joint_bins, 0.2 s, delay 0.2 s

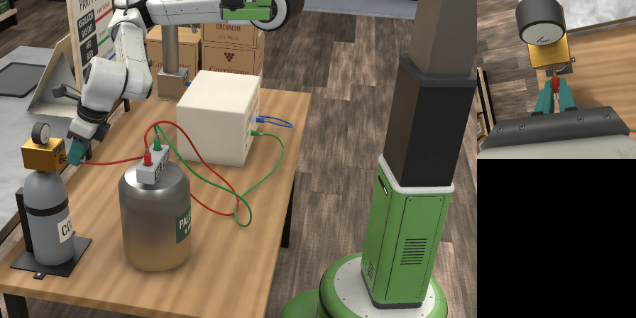R joints 31 81 -109 127 51 -90 -65, 790 155 308, 38 -10 -92, -25 -97 0, 15. Torso joints 603. Base. Camera 524 1347 1016, -8 -85 -52, -100 7 3

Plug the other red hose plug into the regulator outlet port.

128 128 128 127 128 129 127 1 128 128 128 128
